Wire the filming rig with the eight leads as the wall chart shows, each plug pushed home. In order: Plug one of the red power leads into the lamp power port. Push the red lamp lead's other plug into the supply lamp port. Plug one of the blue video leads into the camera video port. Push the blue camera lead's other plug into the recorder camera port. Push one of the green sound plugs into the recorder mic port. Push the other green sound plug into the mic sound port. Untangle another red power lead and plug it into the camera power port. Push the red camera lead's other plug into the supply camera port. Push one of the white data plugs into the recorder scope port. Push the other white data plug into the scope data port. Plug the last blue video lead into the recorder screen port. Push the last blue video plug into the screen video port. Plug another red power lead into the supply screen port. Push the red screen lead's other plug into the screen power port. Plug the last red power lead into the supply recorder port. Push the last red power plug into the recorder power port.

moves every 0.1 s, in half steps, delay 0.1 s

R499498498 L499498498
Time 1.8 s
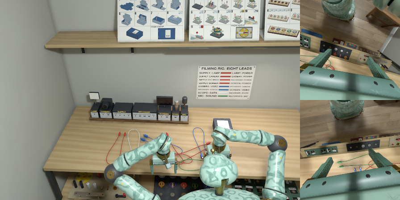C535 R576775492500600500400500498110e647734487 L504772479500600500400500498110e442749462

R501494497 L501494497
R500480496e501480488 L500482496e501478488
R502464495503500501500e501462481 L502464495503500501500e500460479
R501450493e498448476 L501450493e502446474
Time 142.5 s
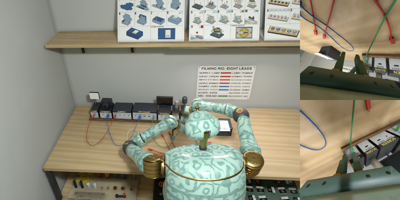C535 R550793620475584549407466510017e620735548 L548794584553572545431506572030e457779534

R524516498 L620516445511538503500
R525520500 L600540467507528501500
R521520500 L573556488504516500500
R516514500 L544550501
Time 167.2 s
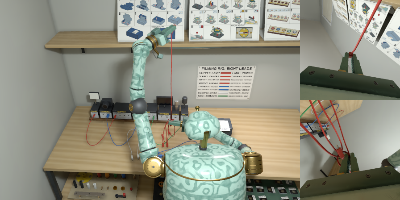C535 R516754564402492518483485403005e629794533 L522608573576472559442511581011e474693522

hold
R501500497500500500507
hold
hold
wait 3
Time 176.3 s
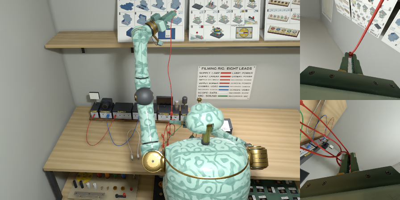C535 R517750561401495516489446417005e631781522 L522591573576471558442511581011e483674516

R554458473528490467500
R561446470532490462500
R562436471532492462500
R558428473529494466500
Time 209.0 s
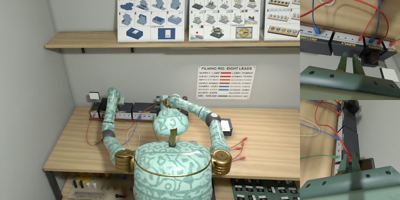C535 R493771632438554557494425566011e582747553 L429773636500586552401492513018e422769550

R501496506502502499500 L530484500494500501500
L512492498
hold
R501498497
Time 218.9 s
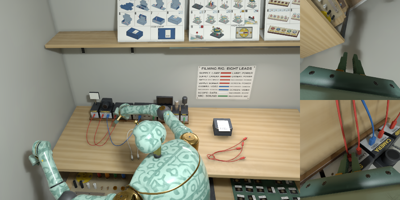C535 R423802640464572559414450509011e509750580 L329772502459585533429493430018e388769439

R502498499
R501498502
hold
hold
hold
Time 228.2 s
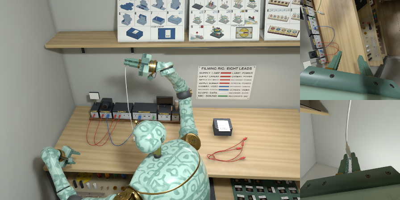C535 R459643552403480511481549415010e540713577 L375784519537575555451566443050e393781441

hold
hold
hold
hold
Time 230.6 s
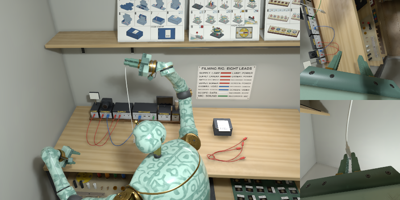C535 R459643552403480511481549415010e540713577 L375784519537575555451566443050e393781441

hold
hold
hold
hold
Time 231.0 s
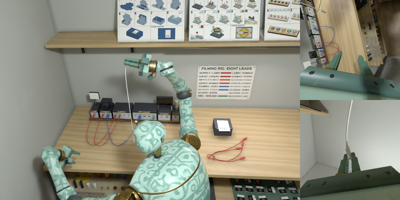C535 R459643552403480511481549415010e540713577 L375784519537575555451566443050e393781441

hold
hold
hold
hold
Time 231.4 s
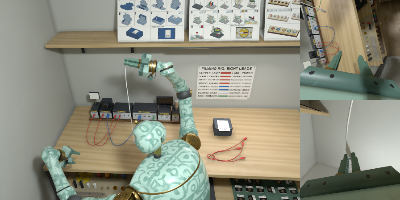C535 R459643552403480511481549415010e540713577 L375784519537575555451566443050e393781441

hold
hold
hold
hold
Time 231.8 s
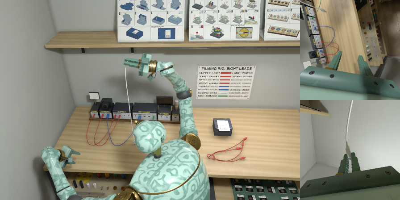C535 R459643552403480511481549415010e540713577 L375784519537575555451566443050e393781441

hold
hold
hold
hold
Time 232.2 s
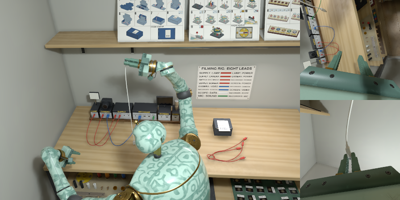C535 R459643552403480511481549415010e540713577 L375784519537575555451566443050e393781441

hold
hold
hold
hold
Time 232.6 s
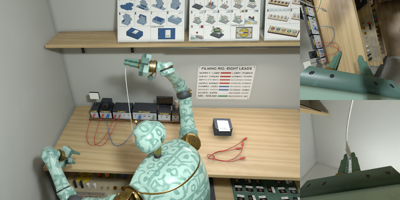C535 R459643552403480511481549415010e540713577 L375784519537575555451566443050e393781441

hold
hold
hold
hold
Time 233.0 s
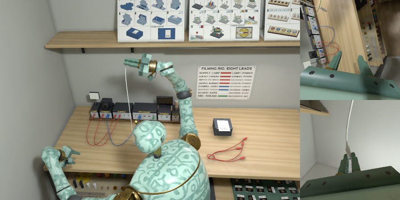C535 R459643552403480511481549415010e540713577 L375784519537575555451566443050e393781441

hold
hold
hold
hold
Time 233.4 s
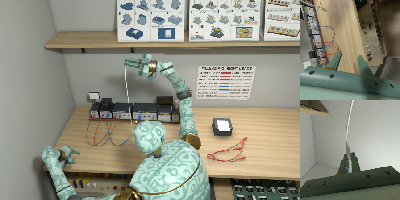C535 R459643552403480511481549415010e540713577 L375784519537575555451566443050e393781441

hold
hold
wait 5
B500500499
B499499492
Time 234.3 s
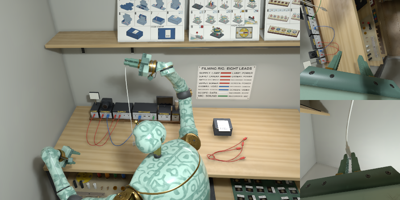C535 R459643552403480511481549415010e540713577 L375784519537575555451566443050e393781441

B498496482
B497494471
B496492461
B495491451
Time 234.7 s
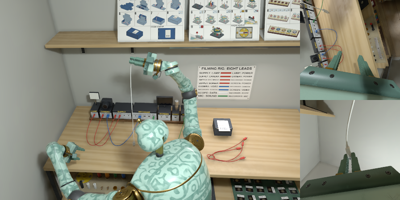C535 R468643556403480517475549416010e548713577 L382784529541575552448566446050e394781448

B494490443
B493488435
B492486429
B491486424
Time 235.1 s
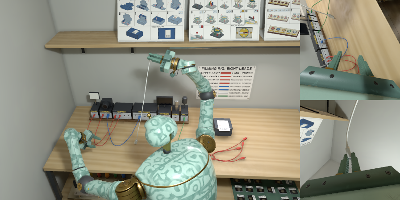C535 R493643566408481533461549422010e574713573 L404784554549575545439566456050e402781470

B491485421
B491485418
B491485419
B491485420
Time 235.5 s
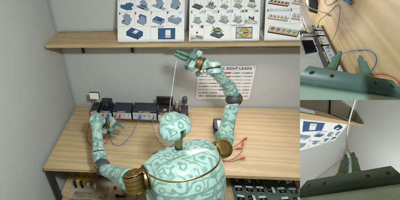C535 R530643571418480554444549433010e610713559 L441784581558575532430566472050e418781500

B492485423
B492486427
B492487433
B493489440
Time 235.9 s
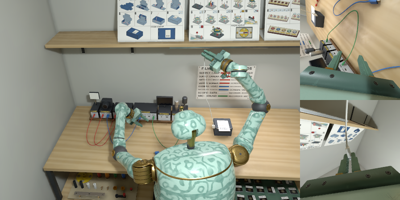C535 R565643569432480571431549447010e641713538 L480784597564575518426566488050e440781524

B495491449
B496492457
B497493467
B498495478
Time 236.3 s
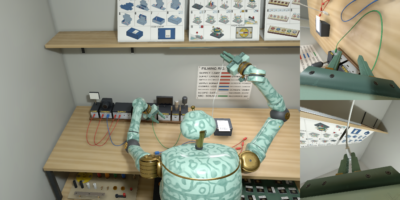C535 R587643562443480580424549458010e659713520 L507784603566575509425566499050e458781537

B499498489
hold
hold
hold
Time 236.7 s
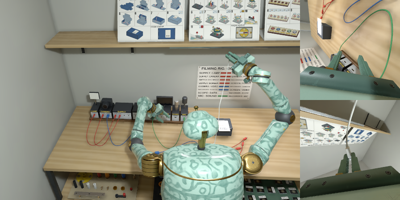C535 R591643561446481582422549460010e663713515 L512784604566575507425566501050e464781540

hold
hold
hold
hold
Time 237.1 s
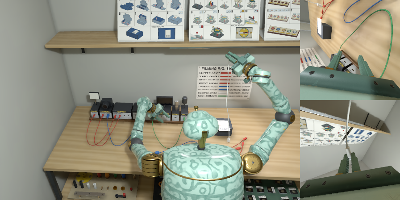C535 R591643561446480582422549460010e663713515 L512784604566575507425566501050e464781540

hold
hold
hold
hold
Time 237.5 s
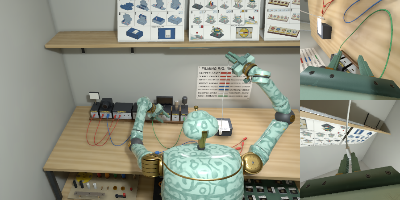C535 R591643561446480582422549460010e663713515 L512784604566575507425566501050e464781540

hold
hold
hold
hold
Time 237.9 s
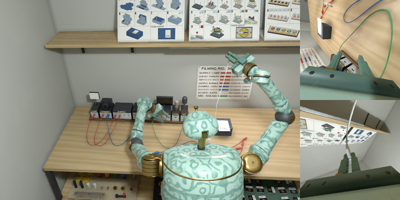C535 R591643561446480582422549460010e663713515 L512784604566575507425566501050e464781540

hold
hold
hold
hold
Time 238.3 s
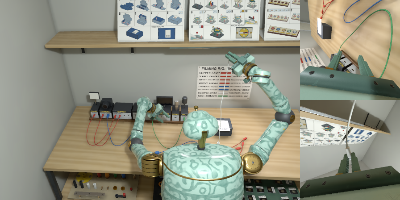C535 R591643561446480582422549460010e663713515 L512784604566575507425566501050e464781540

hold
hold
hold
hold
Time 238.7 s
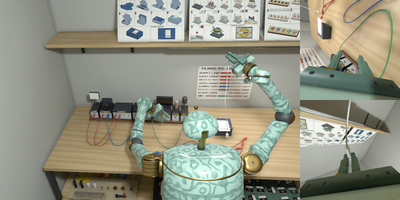C535 R591643561446480582422549460010e663713515 L512784604566575507425566501050e464781540

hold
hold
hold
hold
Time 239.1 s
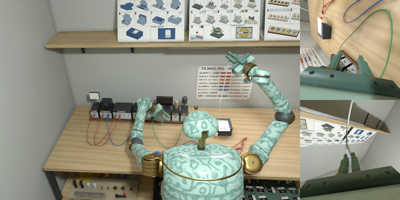C535 R591643561446480582422549460010e663713515 L512784604566575507425566501050e464781540

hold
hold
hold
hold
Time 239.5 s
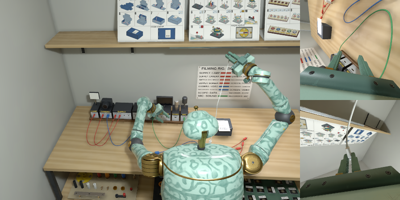C535 R591643561446480582422549460010e663713515 L512784604566575507425566501050e464781540

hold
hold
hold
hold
